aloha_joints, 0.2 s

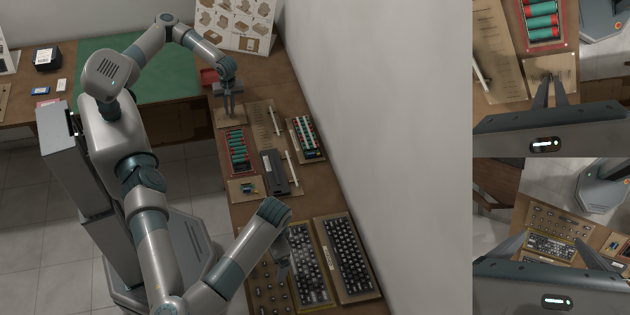R joints 44 100 -28 124 -74 100 -151, 356 -531 1050, 0 0 -100, 0 100 0, 128. L joints 82 51 -94 118 -99 84 -34, 523 256 840, 0 0 -100, -98 20 0, 14. Torso joints 666. Base. Camera 119 -959 2191, 20 57 -80, 93 -37 -4
[1.439, 0.891, -1.635, 2.054, -1.723, 1.463, -0.601, 0.11, 0.764, 1.747, -0.480, 2.161, -1.300, 1.737, -2.633, 1.00, 0.666, 0.000, 0.000, 0.000]

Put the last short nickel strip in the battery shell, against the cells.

[1.427, 0.889, -1.639, 2.050, -1.737, 1.453, -0.601, 0.11, 0.764, 1.747, -0.480, 2.161, -1.300, 1.737, -2.633, 1.00, 0.666, 0.000, 0.000, 0.000]
